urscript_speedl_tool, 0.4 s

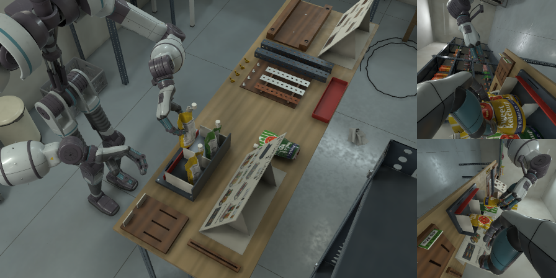R -281 1303 792, 66 52 -54, 64 -1 77, 34, tips 21 31 153, 30 85 154, 5 85 154. L -118 1289 1007, 63 70 -34, 42 5 90, 42, tips 23 -18 154, 30 -80 155, 5 -80 155. Base. Camera 1499, -1 81 59, 100 1 0

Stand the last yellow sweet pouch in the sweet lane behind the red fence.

speedl(in_tool([0.000, 0.000, 0.000, 0.00, 0.00, 0.00]), a=5) # right
rq_move(181) # right
set_thumb([0.000, 0.000, 0.000]) # right
set_index([0.000, 0.000, 0.000]) # right
set_middle([0.000, 0.000, 0.000]) # right
speedl(in_tool([0.007, -0.147, 0.012, 0.00, 0.00, 0.00]), a=5) # left
rq_move(198) # left
set_thumb([0.000, 0.000, 0.000]) # left
set_index([0.000, 0.000, 0.000]) # left
set_middle([0.000, 0.000, 0.000]) # left
set_base([0.000, 0.000, 0.000])
